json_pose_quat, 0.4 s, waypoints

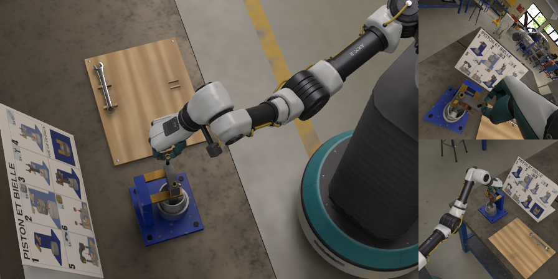R 697 -375 258, -1 -1 -100, 83 -56 0, 2, tips 15 35 124, 16 59 125, 7 45 63, -10 42 56, -22 41 51. Base. Camera 1172 132 1751, -34 -28 -90, -67 74 3
{"arm": {"position": [0.697, -0.375, 0.258], "rotation": [0.001, 0.883, 0.470, -0.004], "gripper": 0.002, "thumb": [0.015, 0.035, 0.124], "index": [0.016, 0.059, 0.125], "middle": [0.007, 0.045, 0.063], "ring": [-0.010, 0.042, 0.056], "little": [-0.022, 0.041, 0.051]}, "base": [0.000, 0.000, 0.000]}

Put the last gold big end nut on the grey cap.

{"arm": {"position": [0.698, -0.373, 0.248], "rotation": [0.000, 0.883, 0.470, 0.000], "gripper": 0.000, "thumb": [0.016, 0.042, 0.122], "index": [0.017, 0.051, 0.123], "middle": [0.006, 0.045, 0.063], "little": [-0.021, 0.041, 0.052]}}
